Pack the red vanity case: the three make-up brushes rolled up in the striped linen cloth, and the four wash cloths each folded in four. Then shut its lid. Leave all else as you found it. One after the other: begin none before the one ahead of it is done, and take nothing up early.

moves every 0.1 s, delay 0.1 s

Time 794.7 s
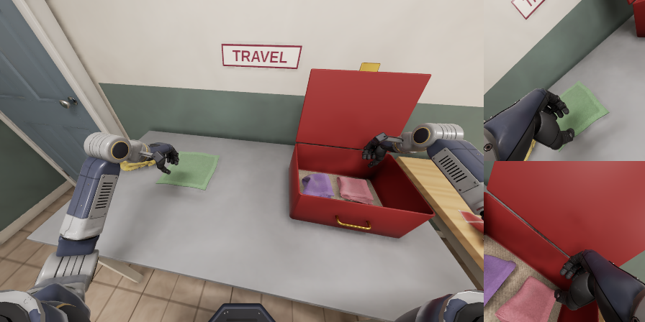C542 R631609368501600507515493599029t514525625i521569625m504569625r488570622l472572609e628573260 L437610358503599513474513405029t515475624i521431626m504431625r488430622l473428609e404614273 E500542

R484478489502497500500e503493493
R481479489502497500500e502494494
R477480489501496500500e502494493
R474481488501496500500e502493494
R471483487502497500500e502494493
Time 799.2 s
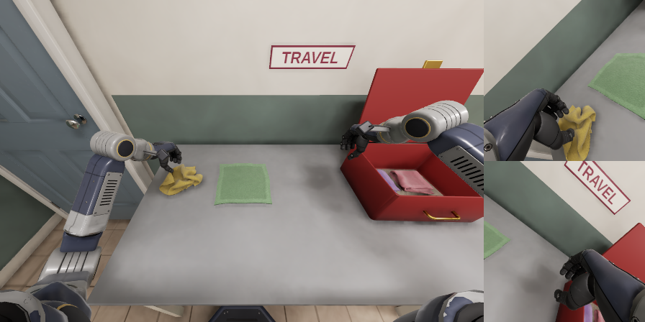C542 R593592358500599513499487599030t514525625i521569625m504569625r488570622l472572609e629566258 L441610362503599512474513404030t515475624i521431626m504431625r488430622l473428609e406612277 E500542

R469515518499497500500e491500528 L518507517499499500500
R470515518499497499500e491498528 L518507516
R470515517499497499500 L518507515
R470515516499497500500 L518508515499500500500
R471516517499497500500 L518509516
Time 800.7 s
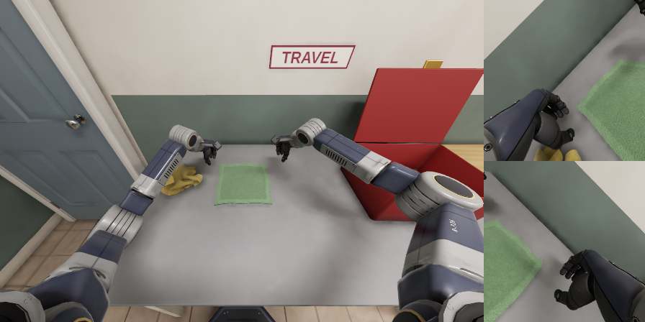C542 R546624388500600506482494598030t514525625i521569625m504569625r488570622l472572609e601575298 L470628389502600506475506403030t515475624i521431626m504431625r488430622l473428609e425605297 E500542

R476522517499497500500 L515515515
R476523517499497500500 L515516515499500501500
R477523517500498500500 L514515515
R482518513500498500500 L511512511500500500500
R489512508 L507509507
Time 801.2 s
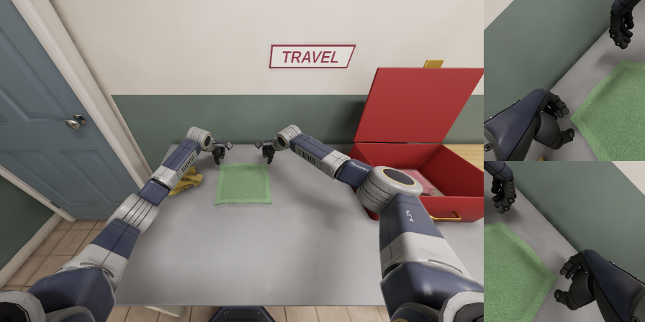C542 R534636398499600503477497597030t514525625i521569625m504569625r488570622l472572609e585580305 L478637397501600503475503403030t515475624i521431626m504431625r488430622l473428609e434601302 E500542

R494505503 L503503503
hold
hold
R501499498500500500500
hold
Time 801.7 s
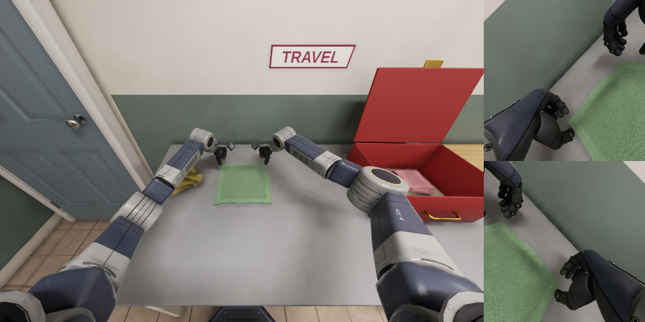C542 R532638399499600503476497597030t514525625i521569625m504569625r488570622l472572609e583581306 L479638399501600504475504403030t515475624i521431626m504431625r488430622l473428609e436601303 E500542

R500500499 L500500499
R500503500 L501504500
R500507500 L502508501
R500512500 L502512501
R500516500 L502515501e505499502
R500517500 L502517500
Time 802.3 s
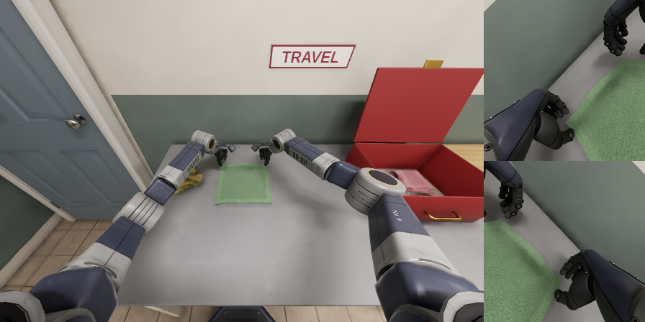C542 R532642400499600503476497597030t514525625i521569625m504569625r488570622l472572609e582584306 L480642400501600504475504403030t515475624i521431626m504431625r488430622l473428609e437602303 E500542

R500516499 L501516499
R500513498 L500513499
R500508499 L500508499
R500503499
hold
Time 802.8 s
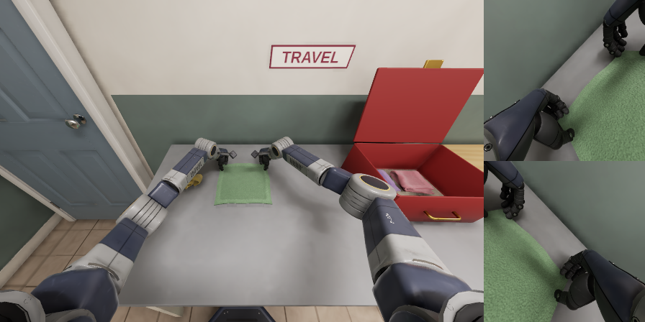C542 R532649400499600503476497597030t514525625i521569625m504569625r488570622l472572609e580587306 L480650400501600503475504403029t515475624i521431626m504431625r488430622l473428609e438603302 E500542

R500499498
hold
hold
Lt500501500
R501499498
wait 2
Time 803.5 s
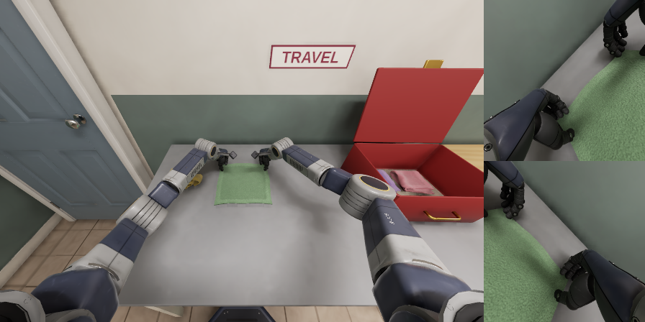C542 R533650400499600503476497597029t515525625i521569625m504569625r488570622l472572609e580587306 L480649400501600504475504403030t515476624i521431626m504431625r488430622l473428609e438603302 E500542

hold
R500500498 L500500498
R500502499 L500501498
R500503499
R500503499 L500502499
R500504499 L500502499
Rt501499500
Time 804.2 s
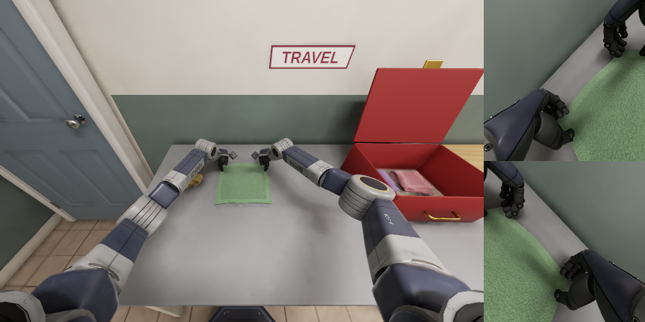C542 R533650400499600503476496597029t515525625i521569625m504569625r488570622l472572609e580588306 L480650400501600504475504403030t515476624i521431626m504431625r488430622l473428609e439604302 E500542

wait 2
Rt501499500
Rt500505500i500495500m500495500r500495500l500495500 Lt500496500i500506500m500505500r500505500l500505500
R500503498 L500502499
Ri500495500m500495500r500495500l500495500 L500503499i500506500m500505500r500505500
Rt501505500i500495500m500495500r500495500l500494500 Lt500496500i500507499m500505500r500505500l500505500
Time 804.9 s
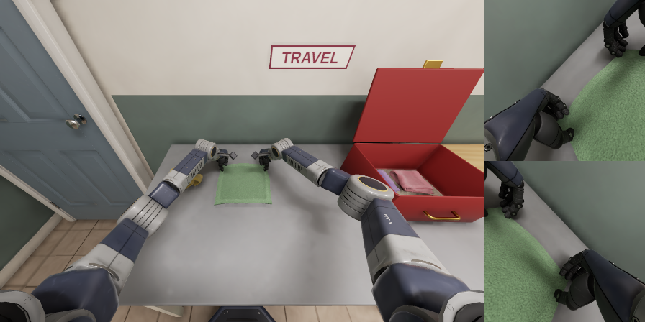C542 R533650400499600503476497597023t514527624i521565625m504565625r488566622l472567609e580588306 L481650400501600504475504403023t515473624i521435626m504435625r488434622l473432609e439604303 E500542

Rt501505500i500495500m500495500r500495500l500494500 Lt500496500i500507499m500505500r500505500l500505500
Ri500495500m500495500r500495500l500494500 Li500506500m500505500r500505500l500506500
Rt500505500i500494500m500495500r500495500l500494500 L499503499t501496500i500505500m500505500r500505500l500506500
Rt500505500i500494500m500495500r500495500l500494500 Lt501496500i500505500m500505500r500505500l500506500
Rt500505500i500494500m500495500r500495500l501494500 Lt501495500i500506500m500505500r500505500l500506500
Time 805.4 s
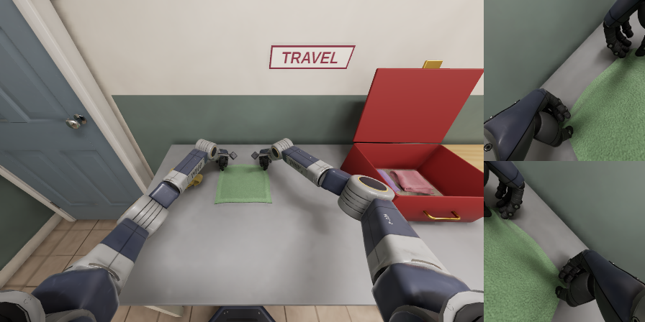C542 R533650400499600504476496597011t515532625i521559626m504558626r488559622l472559610e580588306 L481650400501600504475504403012t514469624i521443626m504441625r488441622l472440610e439604303 E500542

R501503499t500506500i500493500m500494500r500495500l501494500 L499504499t500495500i500506500m500505500r500505500l500506500
Rt500505500i500493499m500494500r500495500l500494500 Lt500495500i500507499m500505500r500505500l500506500
Rt500506499i500492498m500494499r500495500l500495500 Lt500495500i500507498m500505500r500505500l500506500
R501503499t500504499i500492498m500493499r500495500 L499504498t500493500m500506500r500506500
Rt501509497i499493498m500497498r500495500 Lt500498499i499503499m500506499r500505500
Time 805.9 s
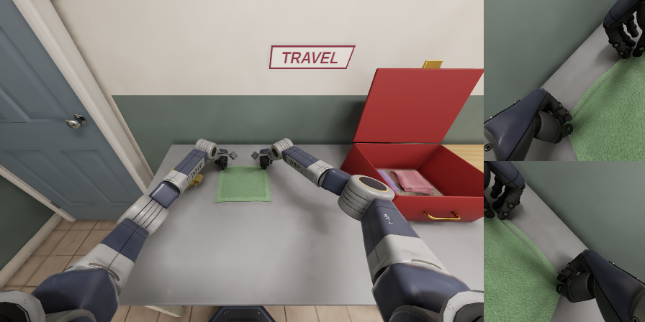C542 R533650400499600504476496597002t515536625i522553626m504552626r488551622l472550610e580588307 L481650401501600504475504403002t515465625i522448626m504448626r488449622l472449610e439604303 E500542

Rt502523491i498486494m500494496 Lt501490497i499507498m500502499
Rt504535483i497480491m501491494 L499504499t502476491i498515494m500506496
Rt505538481i497478490m501490495 Lt504464483i497521490m501509494
Rm501490495 Lt505462481i496522489m501510494
Li495521490
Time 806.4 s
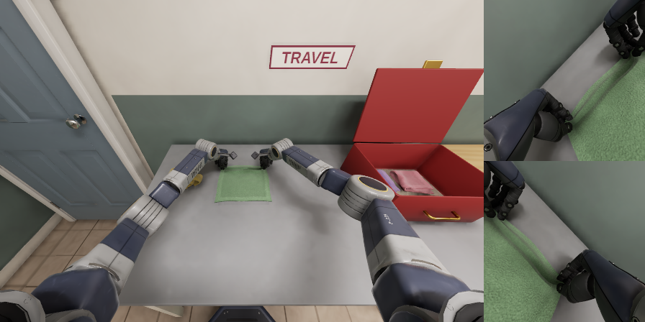C542 R533650400499600504476496597000t515538625i522552626m504551625r488547622l472549610e580588306 L481650401501600504475504403000t515462625i523450626m504450625r488453622l472451610e439603303 E500542

Lm500510495
R500504499
hold
Li497522489
R501503499
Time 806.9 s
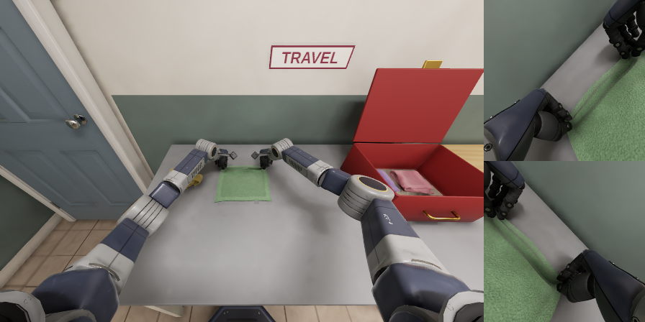C542 R533650400499600504476496597000t515538625i522552626m503551625r488547622l472549610e580588307 L481650401501600504475504403000t514462624i521449626m502452625r488453622l472451610e439603303 E500542

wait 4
R500496498 L498496498
R500488496 L497488497
R501478495501500500500 L498478495
R501470492 L498470493501500500500
R500468489502500500500 L499468490502500500500
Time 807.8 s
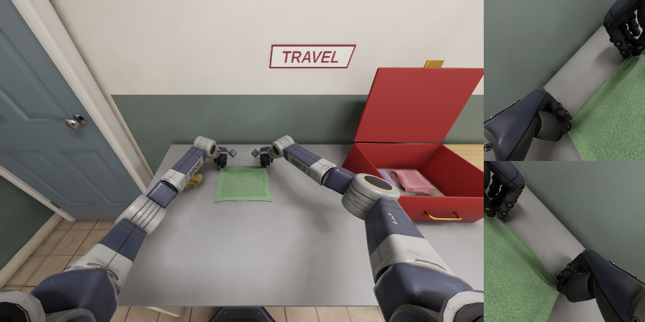C542 R533644398499600504476496597000t515538625i522552626m503551625r488547622l472549610e584585305 L480644398501600504475504403000t514461624i521449626m502452625r488453622l472451610e436603302 E500542

R500469488502500501500e514487497 L499470488502500500500
R501471486502500501500e515488496 L499472487502500500500
R501472485502500500500e515488495 L499472485502500500500
R500473483502500500500 L500473483502500499500
R500473481502500501500 L499473482503500499500
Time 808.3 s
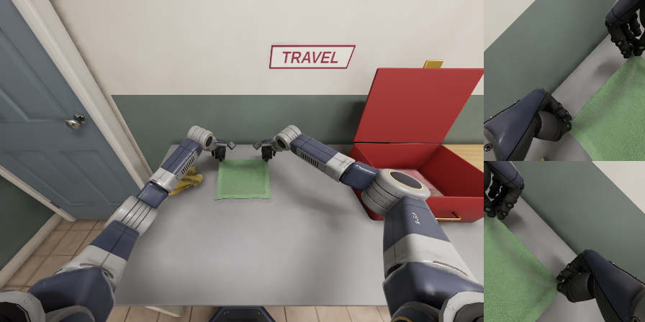C542 R533627392498600509476491597000t515538625i522552626m503551625r488547622l472549610e593578302 L480627392502600508476508403000t514461624i521449626m502452625r488453622l472451610e430603300 E500542

R500474481503500501500 L499474481
R500475480 L500475480502501500500e490497498
R500475480502500501500 L500475480503500499500
R500476479503500501500e513490492 L500476479503500499500
R500477478503500500500e512490492 L499476478
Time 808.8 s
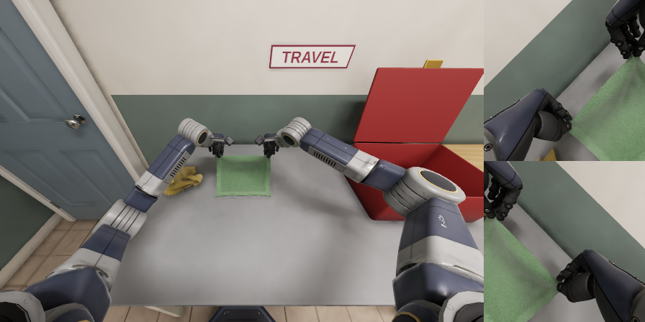C542 R533613381496599514477486596000t515538624i522553626m503551625r488547622l472549610e602573297 L480613382503599514476514404000t514461624i521449626m502452625r488453622l472451610e425604298 E500542

R500477477502499500500e510490493 L500477477502500500500
R500478476502499501500e512492491 L500478476503500499500
R500479475503500501500e511493491 L500479475503500499500
R500480475503500501500e510494491 L499480475
R500481474e510493491 L499482475502500500500
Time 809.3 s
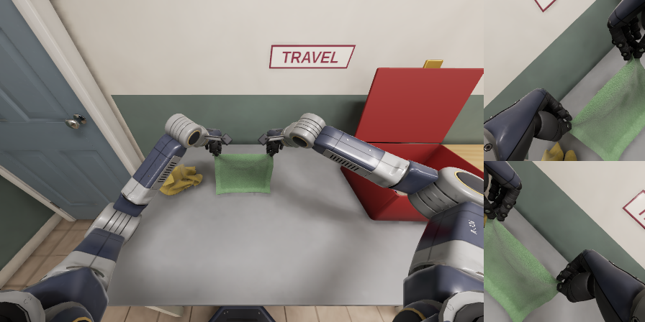C542 R532602369495598519477480595000t515538624i522553626m503551625r488547622l472549610e608569292 L480601369504598519476520405000t514461624i521449626m502452625r488453622l472451610e422603296 E500542

R500484473502500500500e508492492 L500484473502501499500
R500485473502500500500 L500485472502500499500
R500485472502500501500 L499485472502500500500
R500486472502500501500 L499486472502500500500
R500490477 L500489477
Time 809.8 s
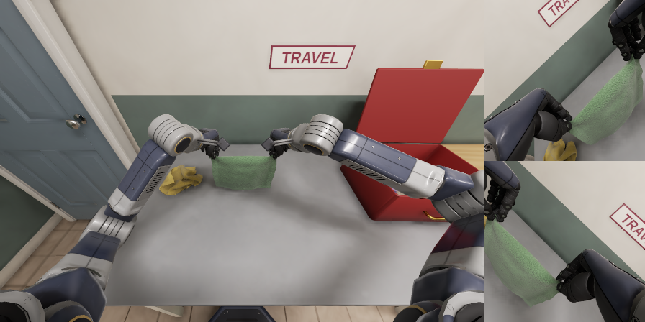C542 R533593355494597524477476594000t515538624i522553626m503551625r488547622l472549610e614566287 L480593355505597523476524406000t514461624i521449626m502451625r488453622l472451610e420604295 E500542

R500494484 L500493484
R500497492500500500500e501496498 L500497492500500500500
R499499497e501496499
hold
hold
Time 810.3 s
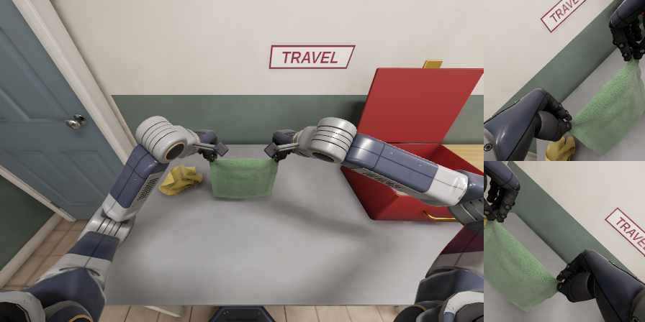C542 R532590349494597525477475594000t515538624i522553626m503551625r488547622l472549610e615564285 L480590350506597524476525406000t514461624i521449626m502451625r488453622l472451610e420603296 E500542

R500499499
hold
hold
hold
hold
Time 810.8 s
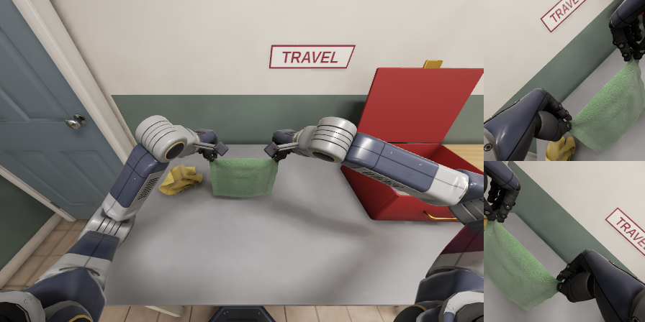C542 R532590349494597524477475594000t515538624i522553626m503551625r488547622l472549610e615564286 L480590350506597524476525406000t514461624i521449626m502451625r488453622l472451610e420603296 E500542

hold
hold
hold
hold
hold
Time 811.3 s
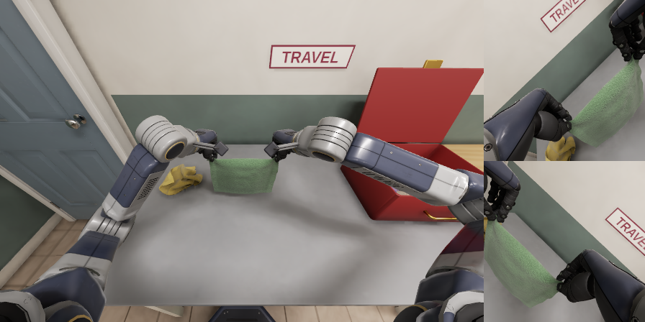C542 R532590349494597524477475594000t515538624i522553626m503551625r488547622l472549610e615564286 L480590350506597524476525406000t514461624i521449626m502451625r488453622l472451610e420603296 E500542

hold
hold
hold
hold
hold
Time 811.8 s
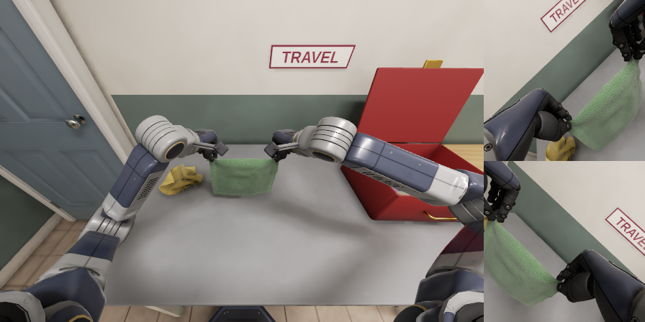C542 R532590349494597524477475594000t515538624i522553626m503551625r488547622l472549610e615564286 L480590350506597524476525406000t514461624i521449626m502451625r488453622l472451610e420603296 E500542

hold
hold
hold
hold
hold
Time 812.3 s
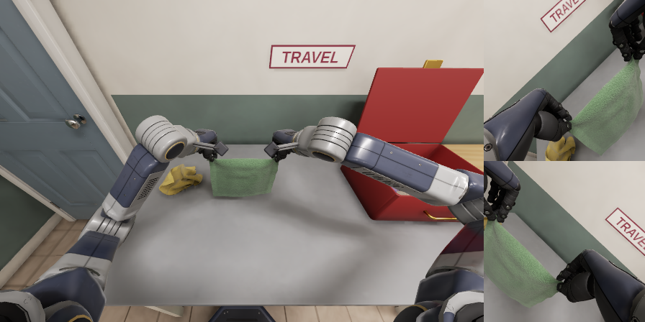C542 R532590349494597524477475594000t515538624i522553626m503551625r488547622l472549610e615564286 L480590350506597524476525406000t514461624i521449626m502451625r488453622l472451610e420603296 E500542

hold
hold
hold
hold
hold
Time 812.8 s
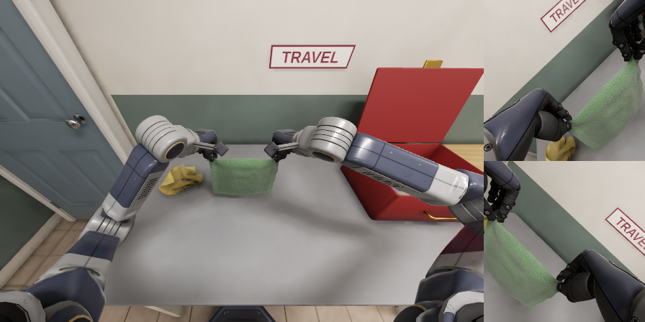C542 R532590349494597524477475594000t515538624i522553626m503551625r488547622l472549610e615564286 L480590350506597524476525406000t514461624i521449626m502451625r488453622l472451610e420603296 E500542

hold
hold
hold
hold
hold
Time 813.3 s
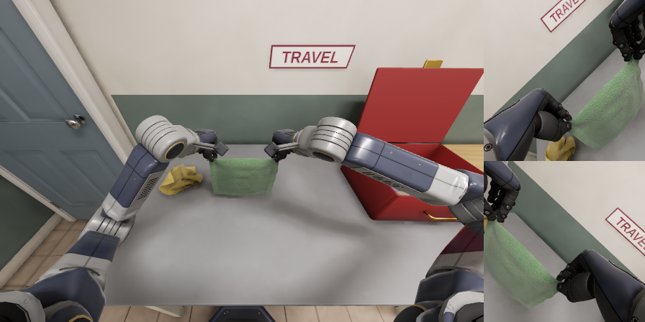C542 R532590349494597524477475594000t515538624i522553626m503551625r488547622l472549610e615564286 L480590350506597524476525406000t514461624i521449626m502451625r488453622l472451610e420603296 E500542

hold
hold
hold
hold
R500504498 L500504497
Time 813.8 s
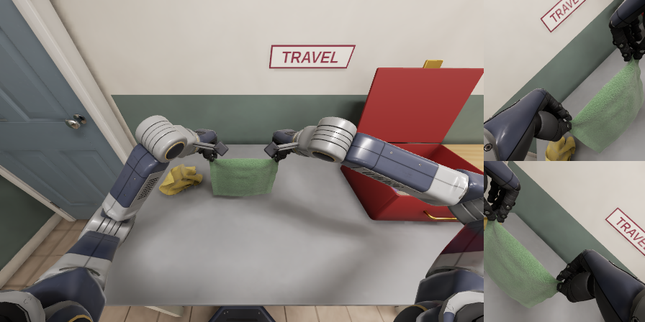C542 R532590349494597524477475594000t515538624i522553626m503551625r488547622l472549610e615564286 L480590350506597524476525406000t514461624i521449626m502451625r488453622l472451610e420603296 E500542

R500509496 L500509495501500499500
R500512493501500500500 L500513493
R499513490 L500514490
R500512487 L500513486501501500500e496512487
R500511484 L499512483e496511487
